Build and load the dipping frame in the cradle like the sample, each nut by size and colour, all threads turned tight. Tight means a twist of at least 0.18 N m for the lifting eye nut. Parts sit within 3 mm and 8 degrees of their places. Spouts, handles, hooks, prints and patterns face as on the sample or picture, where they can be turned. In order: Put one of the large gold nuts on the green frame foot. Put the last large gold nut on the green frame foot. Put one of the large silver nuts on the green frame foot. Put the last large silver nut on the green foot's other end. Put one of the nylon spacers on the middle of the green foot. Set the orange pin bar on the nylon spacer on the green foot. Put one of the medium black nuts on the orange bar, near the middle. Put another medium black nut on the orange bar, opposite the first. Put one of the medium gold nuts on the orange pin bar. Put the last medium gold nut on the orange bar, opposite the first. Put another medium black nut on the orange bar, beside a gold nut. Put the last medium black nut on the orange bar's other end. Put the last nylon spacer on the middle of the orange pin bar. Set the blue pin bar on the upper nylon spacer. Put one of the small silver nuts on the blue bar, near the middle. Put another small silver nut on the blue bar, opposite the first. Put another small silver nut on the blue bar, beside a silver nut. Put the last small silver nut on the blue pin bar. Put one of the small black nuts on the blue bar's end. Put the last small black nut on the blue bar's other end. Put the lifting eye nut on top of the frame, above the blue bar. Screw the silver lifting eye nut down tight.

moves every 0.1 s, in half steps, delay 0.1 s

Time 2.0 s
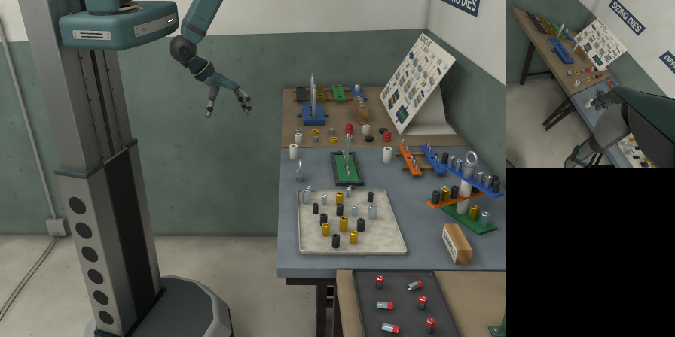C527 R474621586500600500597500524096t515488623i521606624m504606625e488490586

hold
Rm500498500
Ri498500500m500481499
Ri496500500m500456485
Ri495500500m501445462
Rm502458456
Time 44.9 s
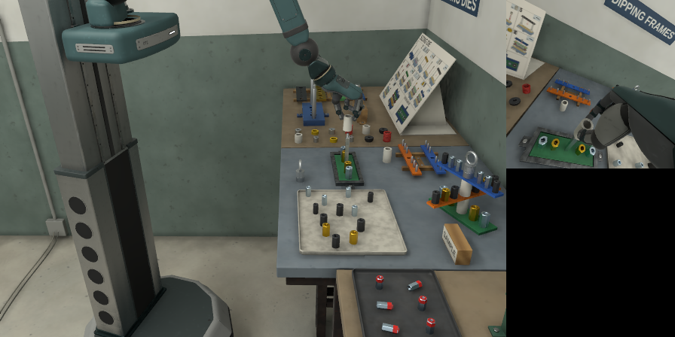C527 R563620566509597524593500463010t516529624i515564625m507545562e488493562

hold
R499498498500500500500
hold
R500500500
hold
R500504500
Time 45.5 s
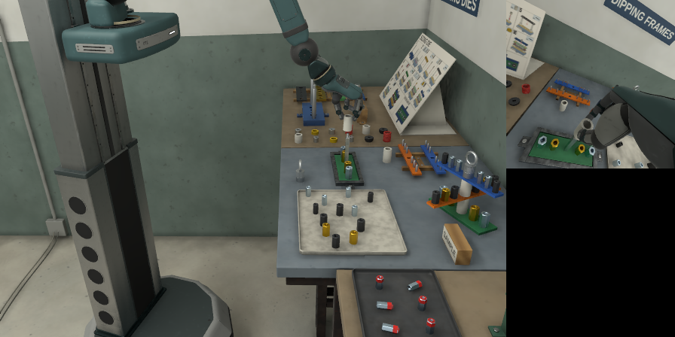C527 R563620565509597524593500463010t516529624i515564625m507545562e488492562

R502510499
R502516499
R503520501
R500524500
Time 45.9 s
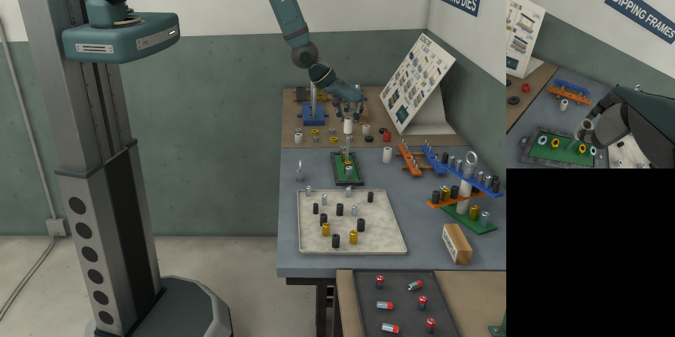C527 R563623565509597524593500463010t516529624i515564625m507545562e489495562

R500526500
R500532500
R500542500
R498552501
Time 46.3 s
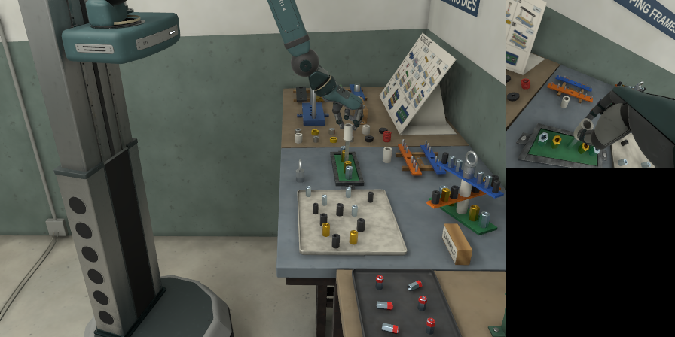C527 R563630566509597524593500464010t516529624i515564625m507545562e491501562

R500554500
R499552498
R499552498
R499552498
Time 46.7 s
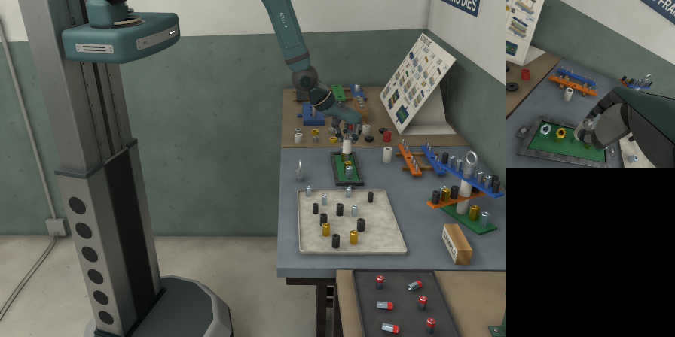C527 R563641566509597524593500464010t516529624i515564625m507545562e493511562

R500552500
R500544500
R498532501
R499518498
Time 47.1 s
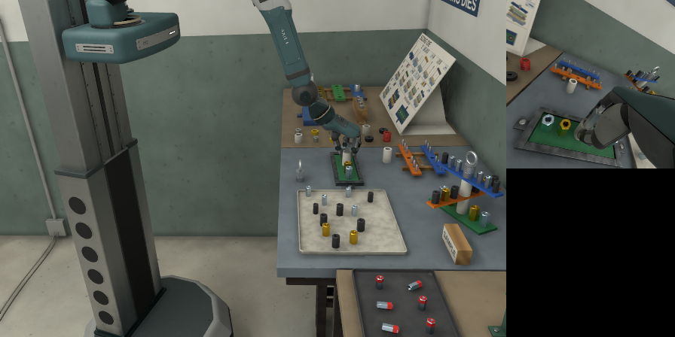C527 R563650566509597524593500464010t516529624i515564625m507545562e494520562

hold
hold
hold
Rt501505499i501495499
Rt499500500i500499500
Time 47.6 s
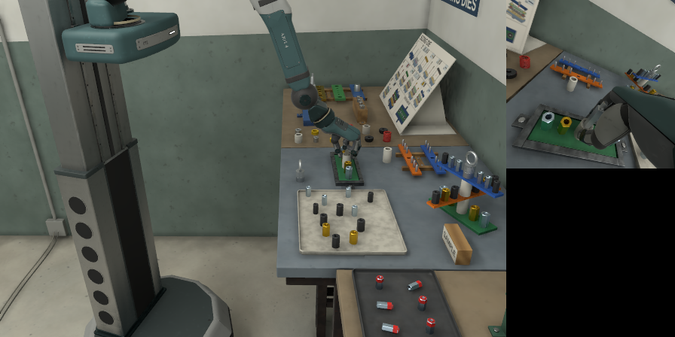C527 R563651565509597524593500463010t516529624i516564625m507545562e494521562

Rt500498500i500502500
R500500500t500496500i500504500
Rt500494500i500507500m500499503
Rm500499507
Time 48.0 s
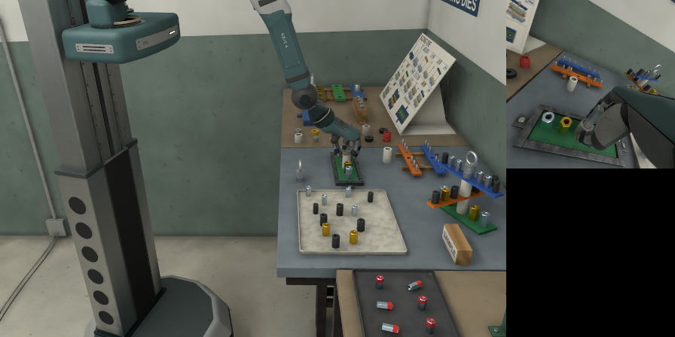C527 R563651565509597524593500463016t516525624i516568626m507545563e494521562

Rt500497500m500498507
Rm499499507
R497490499m499500505
R497474497
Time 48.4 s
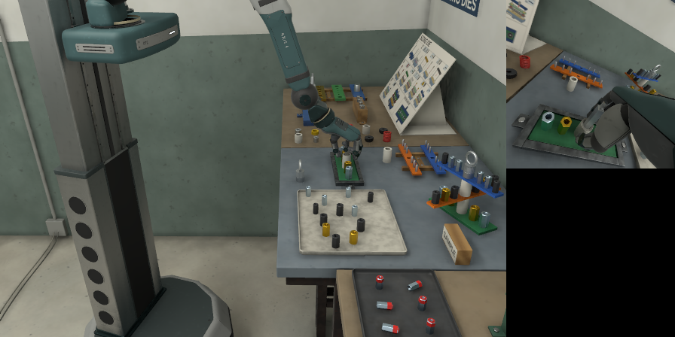C527 R563650565509597524593500463020t515522624i516572626m506543572e494520562

R483462483500504500500
R459460463500508500500m500500501
R437464461500508500500m500500501
R422466477
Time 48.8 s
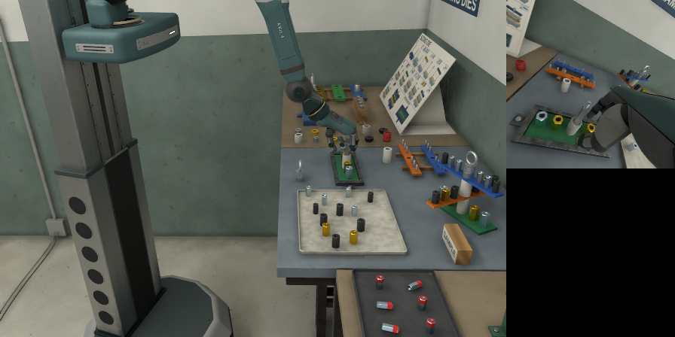C527 R556643560511597524592500460020t515522624i516572626m506543573e493510558

R428474508
R446484532500494500500
R469492541501492502500
R484496530501494502500
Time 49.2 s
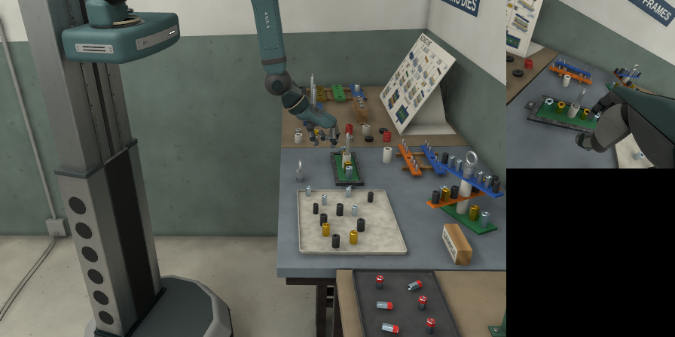C527 R544639564510597524592500462021t515522624i516572626m506543574e492503560

R493498516
R497498508500498500500
hold
R501500502
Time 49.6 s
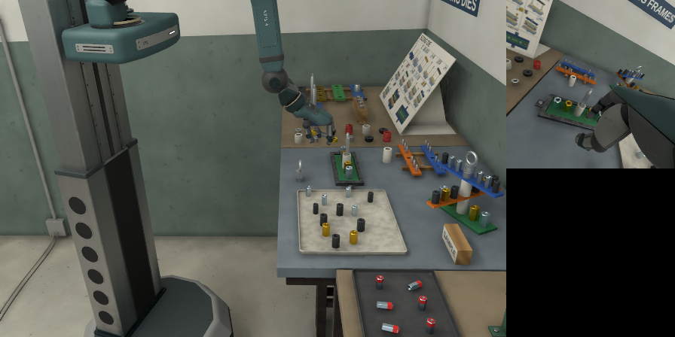C527 R543638566509597524593500463021t515522624i516572626m506543574e492502561

hold
B500500498
B500500493
B500500484
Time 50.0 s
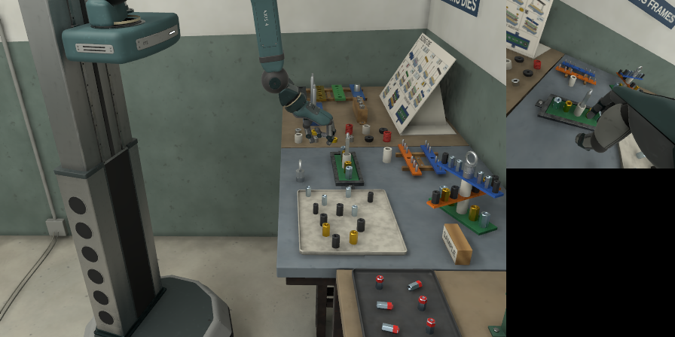C527 R543638565509597524593500463021t515522624i516572626m506543574e491502561

B500500475
R501500497 B500500466
B500500458
R499500498 B500500450
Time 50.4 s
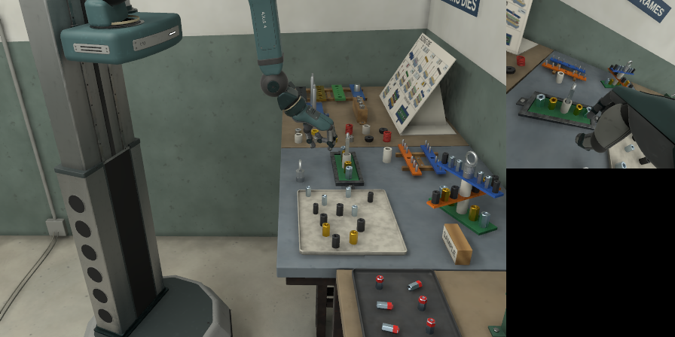C527 R542638552512597523589500455021t515522624i516572626m506543574e490502552

B500500443
R499500498 B500500437
B500500431
R499500498 B500500426
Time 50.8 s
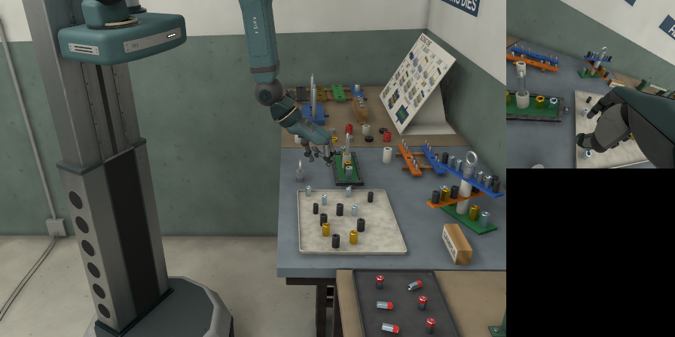C527 R536638526515597520580500440021t515522624i516572626m506543574e486502536

B500500422
B500500418
B500500415
B500500413
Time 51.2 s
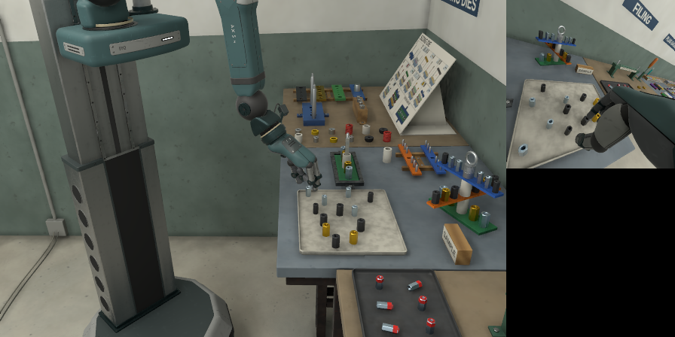C527 R522639495520597516564500423021t515522624i516572626m506543574e475502516

B500500412
B500500412
B500500413
B500500415
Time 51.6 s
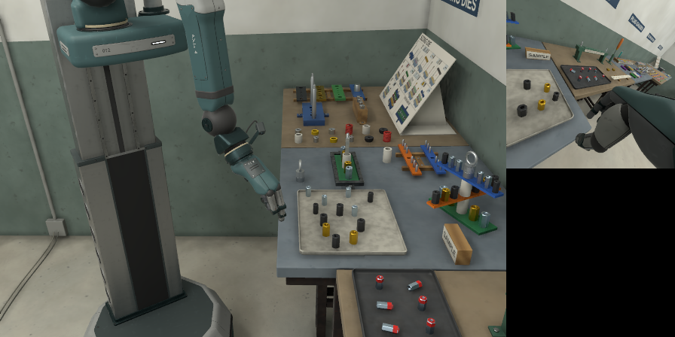C527 R503639469523597512545500411021t515522624i516572626m506543574e463502502

B500500418
B500500420
B500500424
B500500430
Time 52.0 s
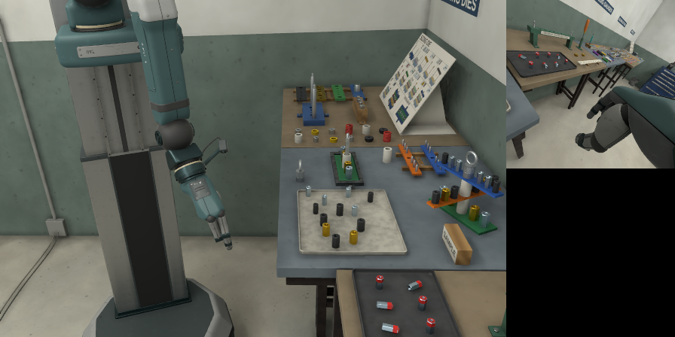C527 R473639444525597505521500402021t515522624i516572626m506543574e441502485

B500500436
B500500442
B500500449
B500500457
